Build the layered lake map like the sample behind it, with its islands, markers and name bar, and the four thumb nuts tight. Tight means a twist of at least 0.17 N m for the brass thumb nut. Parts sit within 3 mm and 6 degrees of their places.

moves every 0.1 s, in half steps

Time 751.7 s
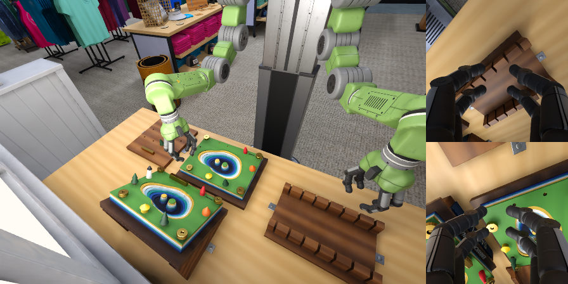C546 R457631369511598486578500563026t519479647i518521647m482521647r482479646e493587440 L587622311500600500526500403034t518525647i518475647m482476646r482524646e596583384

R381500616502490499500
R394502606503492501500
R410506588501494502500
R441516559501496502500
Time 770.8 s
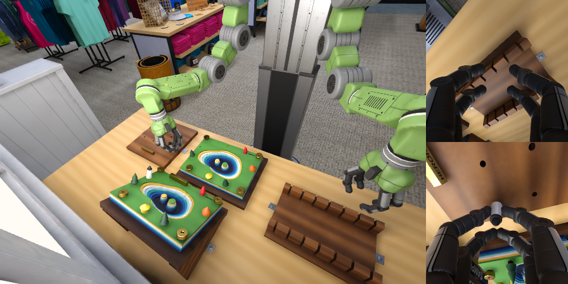C546 R443644387512599487574500568010t519486646i518513646m482506644r482494644e491591448 L587622311500600500526500403034t518525647i518475647m482476646r482524646e596583384

Rt500504498i500494498m500499500r500501500
Rt500503498i500496498m500501500r500499500
Rt500502499i500498499m500503501r500498501
R501494502r500497501
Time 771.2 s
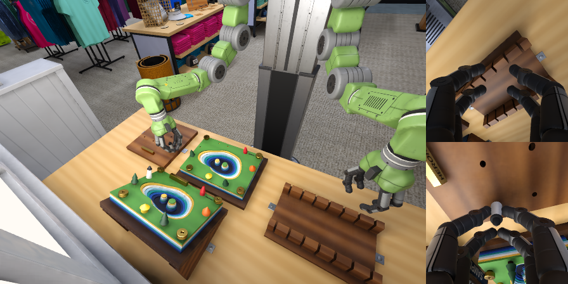C546 R443644387512599487574500568012t519486646i518514646m482508645r482492645e491591448 L587622311500600500526500403034t518525647i518475647m482476646r482524646e596583384

R501488502i500497499m500501500r500499500
R501480502t500504499i500495498m500499499r500501499
R501470502i500495499m500498499
R501462502i500494498m500498499r500502499
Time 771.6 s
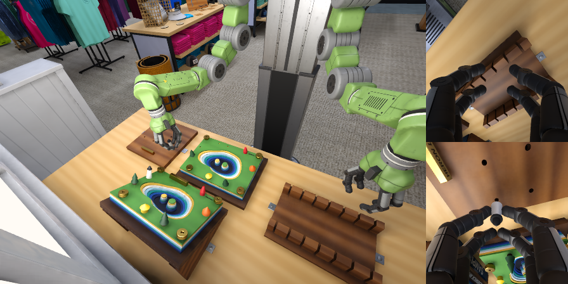C546 R443639387512599487574500567012t519486646i518514646m482507645r482492644e491590448 L587622311500600500526500403034t518525647i518475647m482476646r482524646e596583384

R501458502
R507462501i500495499m500500501
R521470497500502500500t500503499i500496499m500501501r500499501
R559482489500508500500t500502499i500497499m500502501r500498501
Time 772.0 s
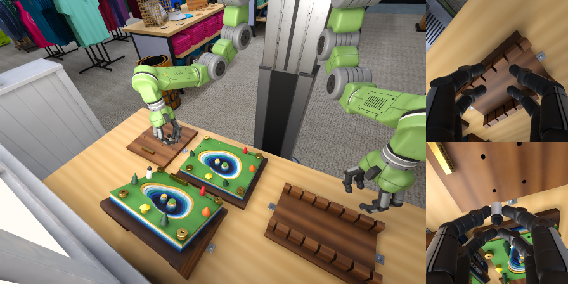C546 R445632386511599487574500567012t519486646i518514647m482508645r482492644e491587448 L587622311500600500526500403034t518525647i518475647m482476646r482524646e596583384

R598494480500514500500i500498499
R623500476500516500500t500501500m500502501r500498501
R621498477499516498500r500498501
R589500484499512498500i500498500
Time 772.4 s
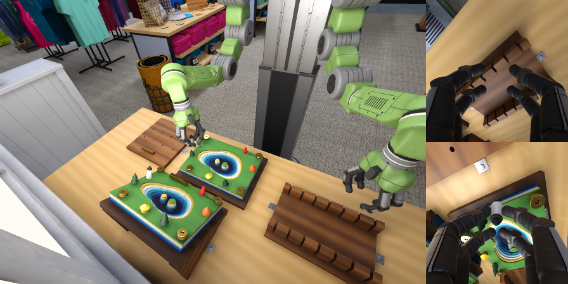C546 R471631381509599486582501558013t519485647i518514646m482510646r482490646e503592452 L587622311500600500526500403034t518525647i518475647m482476646r482524646e596583384

R553502492501508497500i500499500m500501500
R523504497
R506506499m500501500r500499500
Rm500501500
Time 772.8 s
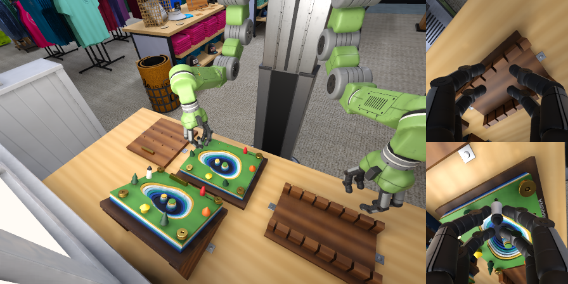C546 R476633380510599486583500556013t519486647i518515647m482510646r482489646e506593453 L587623311500600500526500403034t518525647i518475647m482476646r482524646e596583384

hold
hold
R499500503t500501499
R499502503
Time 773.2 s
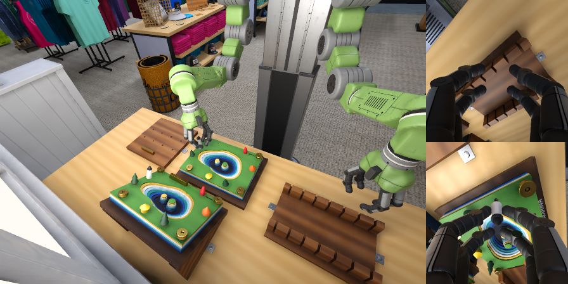C546 R475633380510599486583499556013t519485646i518515647m482511646r482489646e505593453 L587622311500600500526500403034t518525647i518475647m482476646r482524646e596583384

R499504503498500501500
R499506503i500497499m500499500r500501500
R499506503t500504499i500493498m500495499r500505499
Rt500505499i500492497m500494498r500506498
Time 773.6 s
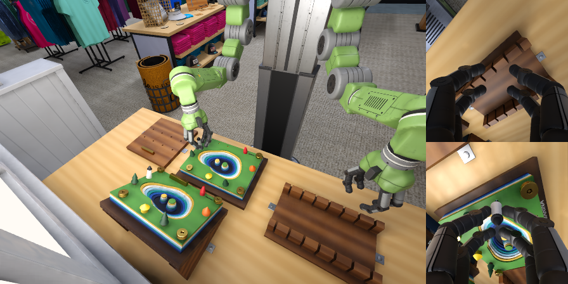C546 R475634380510598485583500556012t519486646i518514647m482509646r482491645e506594454 L587622311500600500526500403034t518525647i518475647m482476646r482524646e596583384

R501500502
Ri500494498m500499499r500501499
Rt500503499i500496499m500501500r500499500
Ri500497499r500498501
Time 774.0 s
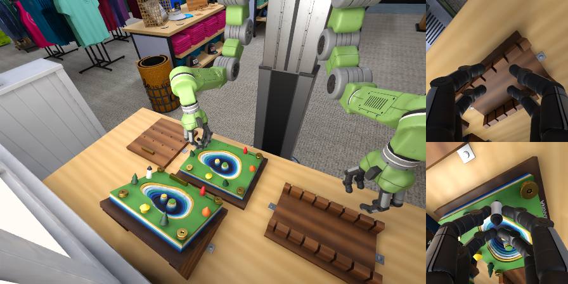C546 R475634380510598485583500556012t519486647i518514647m482507645r482492645e506594454 L587622311500600500526500403034t518525647i518475647m482476646r482524646e596583384

Rt500502499i500498499m500502501r500498501
Rm500502501r500498501
R499500503m500502501
R500504504t500501500
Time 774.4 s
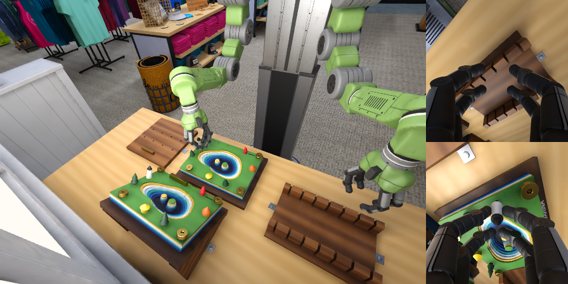C546 R475634380510598485583500556013t519486646i518514647m482509646r482490646e506594454 L587622311500600500526500403034t518525647i518475647m482476646r482524646e596583384

R502508504i500498500r500499501
R501508502
R500506500m500503500r500497500
Rm500501500r500500499
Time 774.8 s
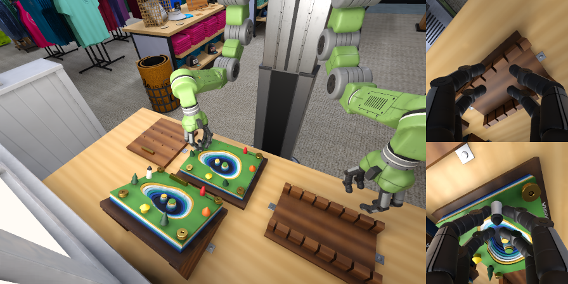C546 R475636380510598485583500556013t519486647i518514647m482511646r482489646e506595454 L587622311500600500526500403034t518525647i518475647m482476646r482524646e596583384

Ri500498499
Rr500501500
hold
hold
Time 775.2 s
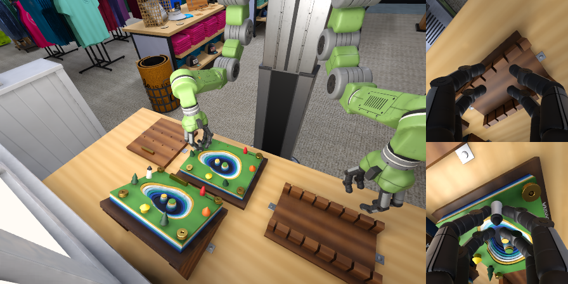C546 R475636380510598485583500556013t519486647i518514647m482511646r482489646e506595454 L587622311500600500526500403034t518525647i518475647m482476646r482524646e596583384

R500500504
R499502503
R501504502
R501506502
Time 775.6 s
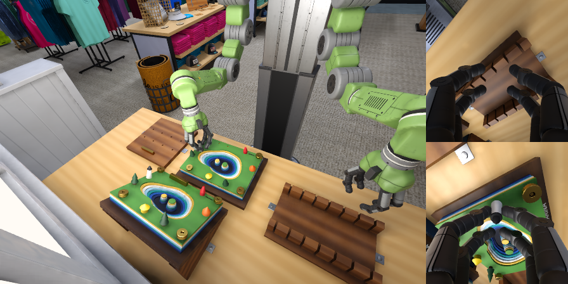C546 R475637380510598485583500556011t519486647i518513646m482511646r482489646e506595454 L587622311500600500526500403034t518525647i518475647m482476646r482524646e596583384

R501506502
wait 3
Rt500501500i500499500
Rt500501500i500499500
Rt500499500i500501500m500501500r500499500
Rt500498500i500502500m500502500r500498500
Rt500497500i500503500m500503500r500497500
R499500503t500497500i500503500m500504500r500496500
